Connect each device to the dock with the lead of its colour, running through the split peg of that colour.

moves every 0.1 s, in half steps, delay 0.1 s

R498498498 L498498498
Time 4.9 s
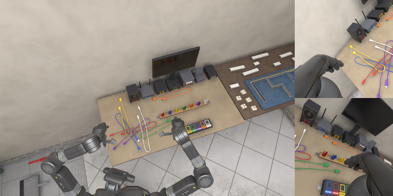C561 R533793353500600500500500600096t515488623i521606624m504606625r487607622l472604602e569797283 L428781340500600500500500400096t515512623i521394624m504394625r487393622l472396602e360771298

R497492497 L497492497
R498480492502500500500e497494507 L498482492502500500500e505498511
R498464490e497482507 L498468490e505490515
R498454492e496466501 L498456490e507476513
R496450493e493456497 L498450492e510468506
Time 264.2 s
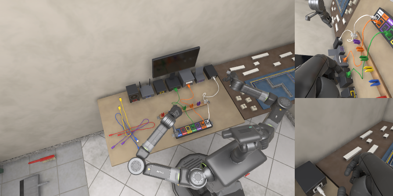C561 R647825473462581545571494570013t518527606i517567608m506543574r490540566l478539559e710792391 L534807388476585547413502451029t515484625i515423625m507456574r490460566l479461559e476781297

R481462459512448499500 L478498493507500503500
R468470458510446498500 L472498492507500505500
R456476457507446494500 L467498491508498507500
R447482454505446493500 L465498489508498507500
R438488452504446491500 L465498489510498506500
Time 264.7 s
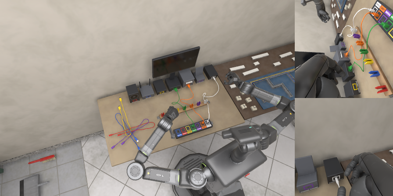C561 R638817462446579529530485594013t518527606i517567608m506543574r490540566l478539559e722783379 L527806386471581552413501450029t515484625i515423625m507456574r490460566l479461559e475782290

R434490453504448489500 L463498490510498506500
R432492453502448489500 L461500488510498506500
R432492451502446489500 L459498489510498506500
R434492453502446489500 L461498488508498507500
R432492453504446489500 L463500490508498507500
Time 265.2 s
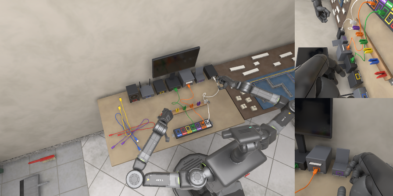C561 R621815448445583504481483597013t518527606i517567608m506543574r490540566l478539559e720784381 L516806384466574558414501448029t515484625i515423625m507456574r490460566l479461559e474783280

R432492451504446489500 L463500490510498506500
R432492451502448489500e462512541 L463498490510498506500
R432490451501446487500e451514548 L461498488510498506500
R430492450503446487500 L461498490510498506500
R430494450504446489500 L461498490510498506500
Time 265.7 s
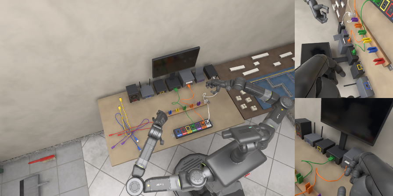C561 R603813435458589481436486575013t518527606i517567608m506543574r490540566l478539559e711788391 L506806382461567563415500447029t515484625i515423625m507456574r490460566l479461559e475784271

R430492450502448489500 L463500490510498506500
R432492451502448489500 L463500490510498506500
R430492450504446489500 L461498488510498506500
R432492450504448489500 L463498490508498507500
R434492449502450489500e406496539 L465498489508498507500
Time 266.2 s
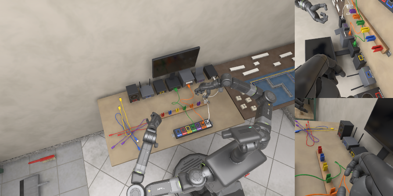C561 R585812422480593468407492536013t518527606i517567608m506543574r490540566l478539559e690793405 L495806380456559568416500446029t515484625i515423625m507456574r490460566l479461559e476784262

R436494453502452489500e405490533 L467498489510498506500
R451494462502460491500 L474498491507498505500
R465494471503470493500 L480498494505498503500
R482496483502486498500
R497498495500496500500
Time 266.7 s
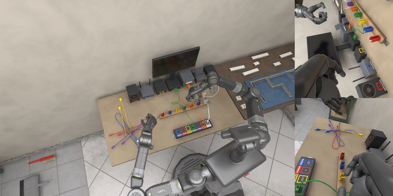C561 R572811411501594466400500500013t518527606i517567608m506543574r490540566l478539559e668792413 L488806378453553570417500444029t515484625i515423625m507456574r490460566l479461559e477784256

L504496499
hold
R502498500
hold
L504496499
L506496501
R504500499
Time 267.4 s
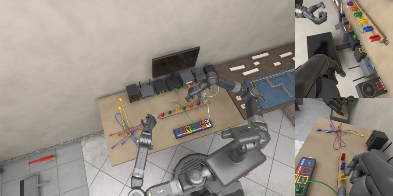C561 R572811411500594466400500499013t518527606i517567608m506543574r490540566l478539559e667792413 L488806378453553570417500444029t515484625i515423625m507456574r490460566l479461559e477784256

hold
hold
hold
B501501503
B504505512
B509510525
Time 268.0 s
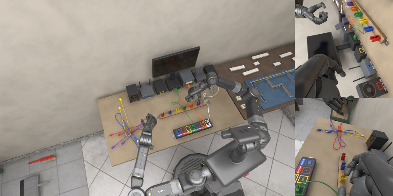C561 R571811411500594466400500499013t518527606i517567608m506543574r490540566l478539559e667792413 L488805378453553570417500444029t515484625i515423625m507456574r490460566l479461559e477784256

B514516538
B518521550
B521525560
B523528567
B525530574
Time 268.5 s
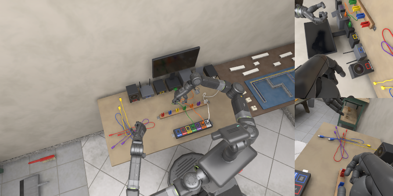C561 R544811407505594466401500484013t518527606i517567608m506543574r490540566l478539559e637792422 L466805361443553562427500432029t515484625i515423625m507456574r490460566l479461559e474784239

B525531576
B526532578
B526532576
B524530571
B522527565
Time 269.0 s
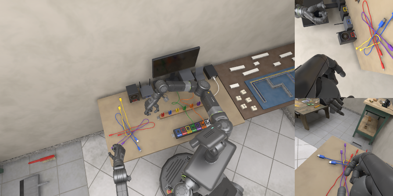C561 R494811386515594469410500457013t518527606i517567608m506543574r490540566l478539559e580792428 L432805321428553544448500414029t515484625i515423625m507456574r490460566l479461559e474784206

B519523556
R507496503 B516519546
B512513534
B507508520
B503503508
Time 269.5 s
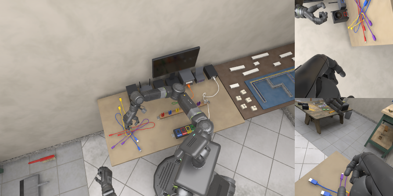C561 R465811364521594473419500441013t518527606i517567608m506543574r490540566l478539559e541792422 L416806288421553529466500406029t515484625i515423625m507456574r490460566l479461559e480784184

hold
hold
hold
hold
hold
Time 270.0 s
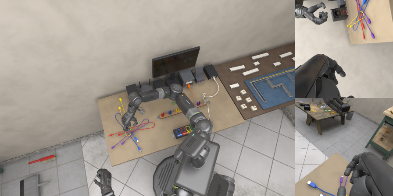C561 R463811363521594473420500440013t518527606i517567608m506543574r490540566l478539559e538792421 L416805286420553528467500406029t515484625i515423625m507456574r490460566l479461559e480784182

hold
hold
R504502501
R502526502
R502558502502502502500
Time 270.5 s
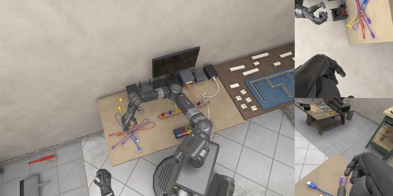C561 R463812363521594473420500440013t518527606i517567608m506543574r490540566l478539559e538792421 L416805286420553528467500406029t515484625i515423625m507456574r490460566l479461559e480784182

R502590502503502503500
R502610500503502503500
R502618500505504503500
R502616502505504503500e520542496
R502594502503502503500e516532497
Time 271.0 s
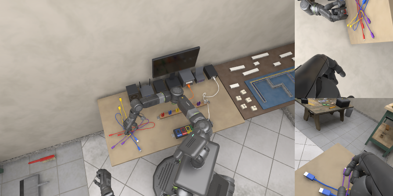C561 R463836363519595475419500441013t518527606i517567608m506543574r490540566l478539559e543803421 L416805286420553528467500406029t515484625i515423625m507456574r490460566l479461559e480784182

R502570502503502503500
R502538500
hold
hold
hold
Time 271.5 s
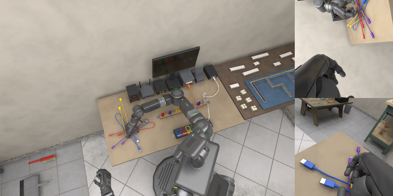C561 R463852363517596477418500442013t518527606i517567608m506543574r490540566l478539559e545809420 L416805286420553528467500406029t515484625i515423625m507456574r490460566l479461559e480784182

hold
R507510494
R512526489
R517540484
R517544482
R512540487
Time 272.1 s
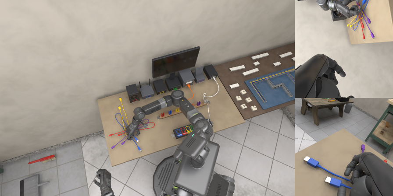C561 R465858361517596477418500442013t518527606i517567608m506543574r490540566l478539559e546811419 L416805286420553528467500406029t515484625i515423625m507456574r490460566l479461559e480784182

R507530494
R502514500
R502504502
hold
hold
Rt500505500i500496501
